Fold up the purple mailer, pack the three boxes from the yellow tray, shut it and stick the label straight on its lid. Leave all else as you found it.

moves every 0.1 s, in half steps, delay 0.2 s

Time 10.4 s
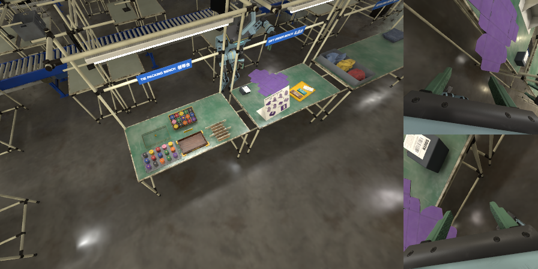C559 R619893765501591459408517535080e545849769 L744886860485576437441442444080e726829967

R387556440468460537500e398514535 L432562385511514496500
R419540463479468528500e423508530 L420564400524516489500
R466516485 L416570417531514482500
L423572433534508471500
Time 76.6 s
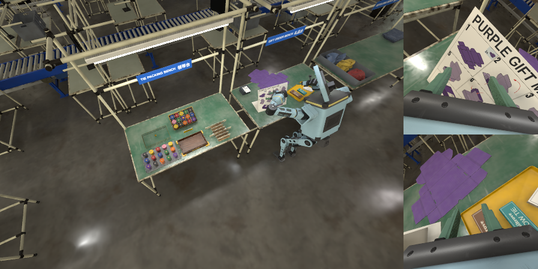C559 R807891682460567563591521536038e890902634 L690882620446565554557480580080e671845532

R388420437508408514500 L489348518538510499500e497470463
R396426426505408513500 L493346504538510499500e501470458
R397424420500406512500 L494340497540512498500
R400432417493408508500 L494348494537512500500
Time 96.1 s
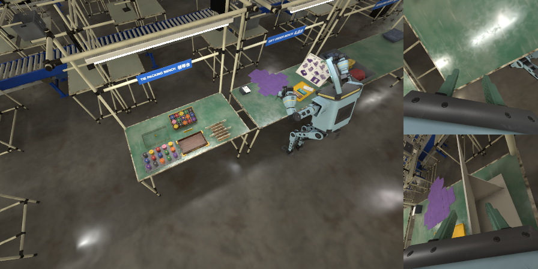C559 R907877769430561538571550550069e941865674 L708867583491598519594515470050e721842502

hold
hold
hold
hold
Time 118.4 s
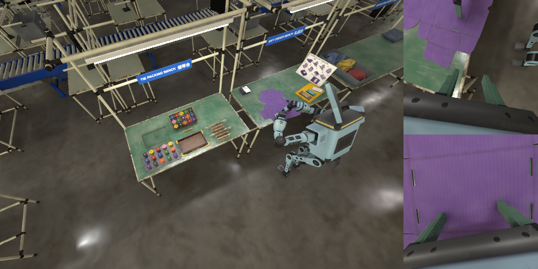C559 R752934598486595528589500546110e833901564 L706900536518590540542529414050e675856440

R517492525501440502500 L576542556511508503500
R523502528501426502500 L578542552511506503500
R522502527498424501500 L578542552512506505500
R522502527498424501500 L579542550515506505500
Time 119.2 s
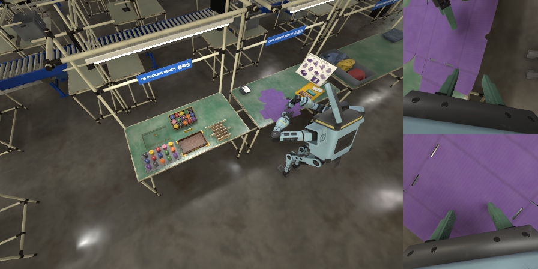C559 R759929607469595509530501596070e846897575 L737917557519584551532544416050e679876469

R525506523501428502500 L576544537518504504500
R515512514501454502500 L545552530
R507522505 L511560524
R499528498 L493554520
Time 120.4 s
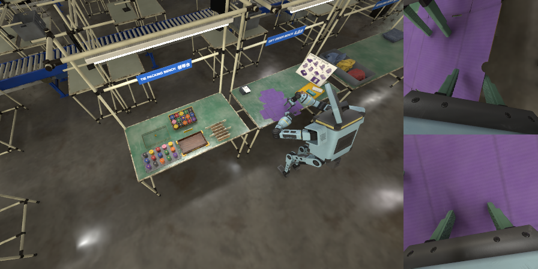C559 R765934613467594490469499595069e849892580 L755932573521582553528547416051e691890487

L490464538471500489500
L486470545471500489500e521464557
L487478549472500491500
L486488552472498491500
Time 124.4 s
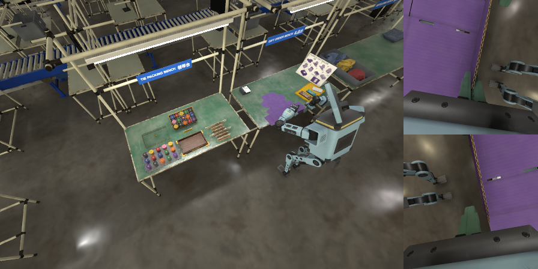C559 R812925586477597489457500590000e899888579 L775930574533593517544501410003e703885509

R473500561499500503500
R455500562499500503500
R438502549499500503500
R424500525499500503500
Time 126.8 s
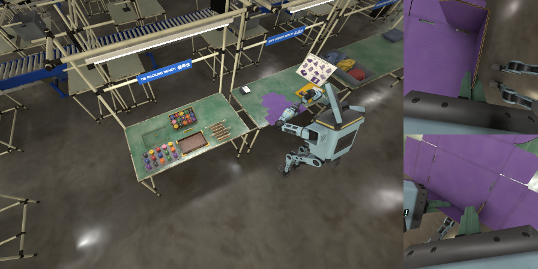C559 R788909599462592488545529584000e876890584 L775930573534593516543500410003e703885509

R510496526480564497500
R512496525478562498500
R512498530480560502500
R514518557487542510500 L499510503504498502500
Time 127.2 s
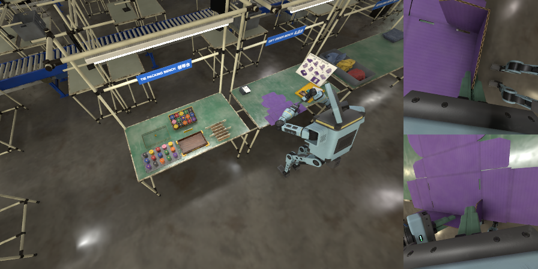C559 R791908605458591494578539549000e878892582 L775930573534593516543500410003e703885509

R516538585496522518500 L500514500510498506500
R520548599501512522500 L500516500513500506500
R521550601504510523500 L500518500511500507500
R518548600505508525500 L498518501510500506500
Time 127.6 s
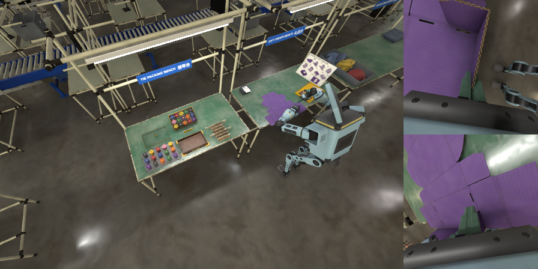C559 R794913618449586499583550524000e882894580 L775931573531592522543507410003e703886508

R517550599504508523500 L498518501511500507500
R511562579504508519500 L498520501511500507500
R499570556503506514500 L498520501510500506500
R481548520 L497518502
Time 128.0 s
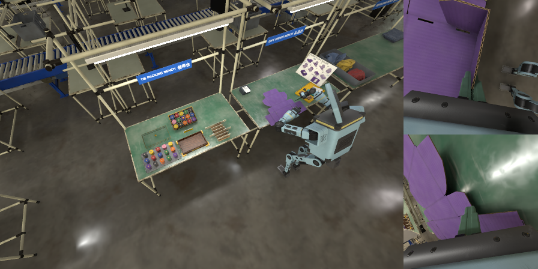C559 R798922637437578503576561520000e882896578 L775932573528591530543516411003e702887506

R468518495
R463500480 L496516505497500499500
R466496473501502497500 L496514505495500499500
R469482478501502495500 L496508505485500495500
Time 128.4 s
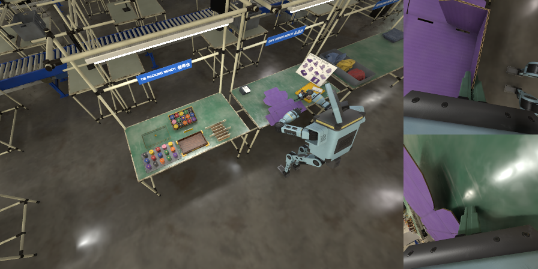C559 R795932642432573506573566519000e878899577 L775933572525590535542523412003e702888505

R470466483501500493500 L497500506476500491500
R460460479500500491500e484482516 L496496509472500488500
R457468474501502486500 L498494508473502490500
R454476476503504477500 L499498505483502494500
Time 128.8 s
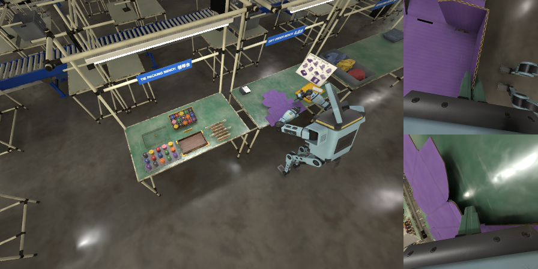C559 R788926637435576507576563518000e876899577 L775931573529592526544511411003e702887506

R449482476502504471500
R444492474503506469500
R444506474503506469500
R447520475503506469500
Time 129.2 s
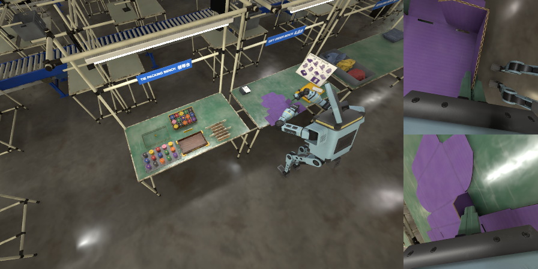C559 R778922632450586510586548517000e868894581 L775930573533593517544501410003e703886509

R453532478503504469500
R462548482502504471500
R472554488502504476500
R485538495503504485500
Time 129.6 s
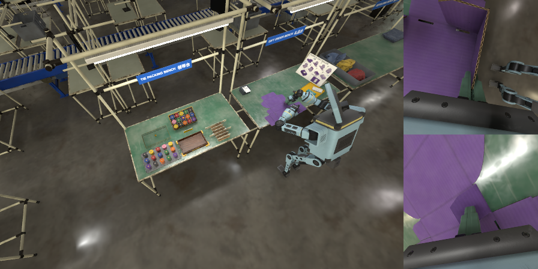C559 R767927627472595514595526514000e851889582 L775930573533593517544501410003e703886509

R495506499501502495500
R498468501
R498436501
R501446502
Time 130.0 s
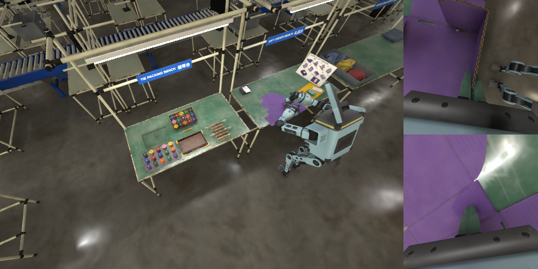C559 R765932625482597516598516512000e842887580 L775930573533593517544501410003e703886509

R502480499
R501500502
hold
hold
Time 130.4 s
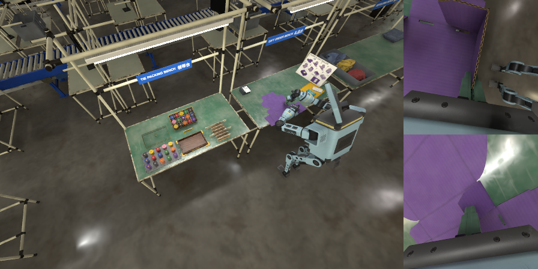C559 R764923625481597516598517512000e842884582 L775930573533593517544501410003e703886509

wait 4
R501502502
hold
hold
hold
R500488500502470496540
R500474500507438492540
R500466500508426491540e502464520 L501506502497500499500
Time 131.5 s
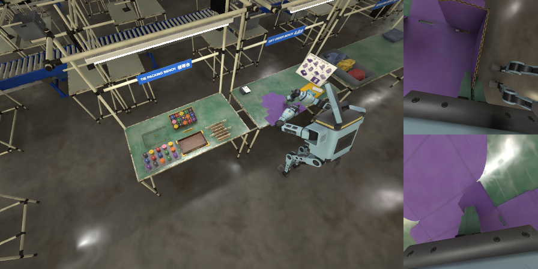C559 R765923626481597516598517512000e842884582 L775930573533593517544501410003e703886509

R500470500507428489540
R504476502507428489540 L503506501
R508482507508426491540 L503506501500500500500
R516492512508426491528
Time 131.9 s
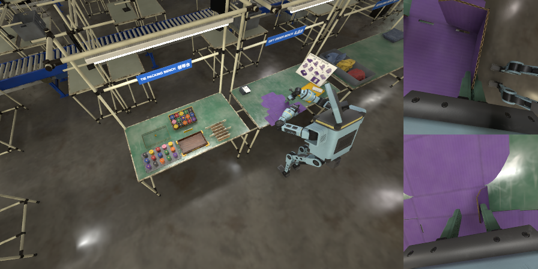C559 R765917626481598512581509558049e843878585 L775930573534593517544500410003e704886509

R521498516508426491500 L503506501498498501500
R522500518507426489500
R522498518508426491500
R522500515508426491500 L503506501
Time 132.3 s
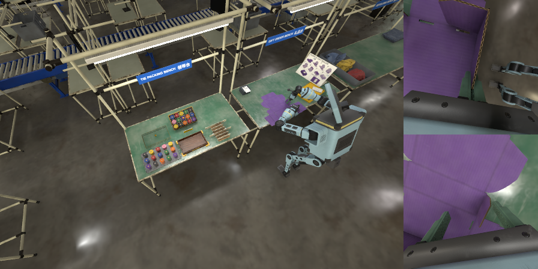C559 R768915628483598508539499592091e844874587 L775930573533593518545501411003e704886509

R523502517508426491500 L503506501497498499500
R522500518508428491500
R519502517508432491500
R513500511505456493500
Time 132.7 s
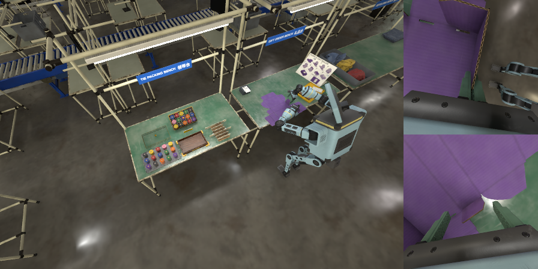C559 R772914631486599506492493599091e845871588 L775930573533593518545501411003e704886509

R505500504
R500500500500498500500
hold
R500504500
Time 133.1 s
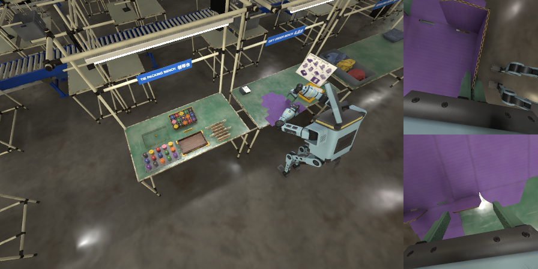C559 R775914633489599506454490588091e846869589 L775930573533593518546501411003e704886509

R498526501
R497550502
R496564500e496520493
R498558497
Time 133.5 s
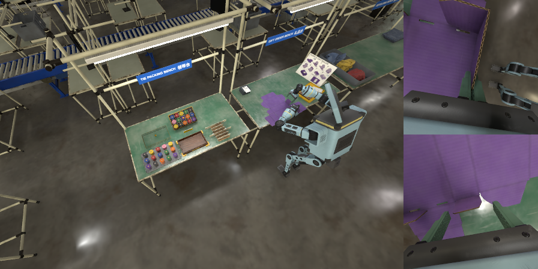C559 R775916633489599506454490588091e846870588 L775930573533593518546501411003e704886509

R506534487
R513506474499500498500
R516482472496500498500
R514470476494500497500
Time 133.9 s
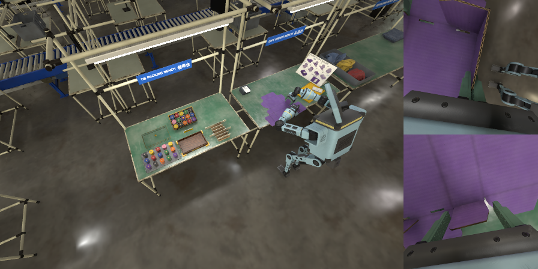C559 R775927632489599506454490588091e846875587 L775930573533593518546500411003e704886509

R513468474491500496500
R513470470491500496500
R515474466491500496500
R518478462490500494500
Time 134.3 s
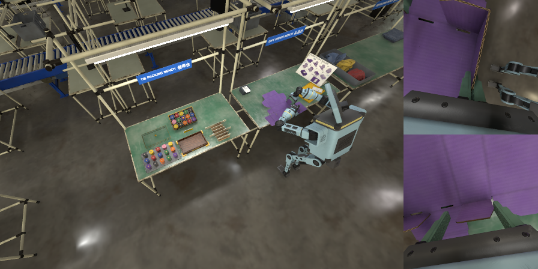C559 R778922627491600503454493589092e851874589 L776930573534593516545500411003e704886509

R520484459490500494500 L496504509501494502500
R521492456490500494500
R523498455488498495500
R523502455487498494500
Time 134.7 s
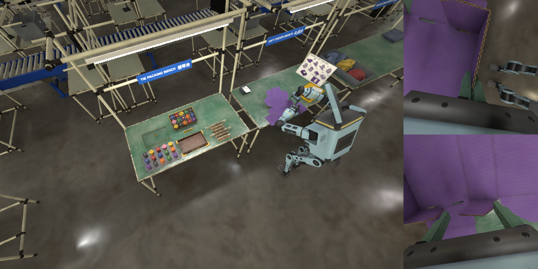C559 R781916620493600499455498589093e854874590 L776930572534593515544499410003e704886509

R522510453487500494500
R522518453487500494500e522504502
R523526455e527498503
R521532460e525506500
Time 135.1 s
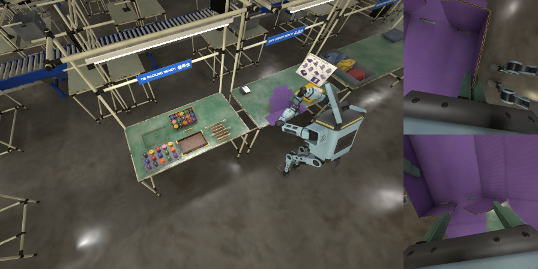C559 R785913612495600495454502589092e859876590 L776930572534593516544499410003e704886509

R514536476497500499500
R506536490505500501500
R503532498503500501500
hold
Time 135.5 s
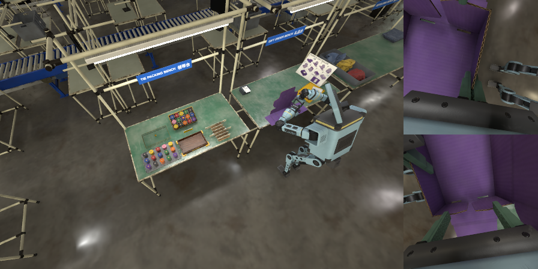C559 R788914605495600494454503589091e865875590 L776930572534593516544500410003e704886509

L495506507
hold
R501526502494500497484 L495506507500496500522
R502528496
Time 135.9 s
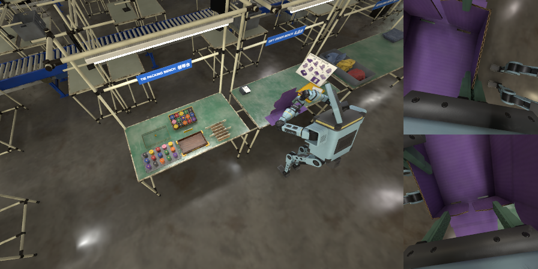C559 R789915604492600500454497589091e867876590 L776930573534593517544500410003e704886509

R502528492 L496500505
R502526492 L486478496499500503500
L477458488499502505500
L471448486497502506500
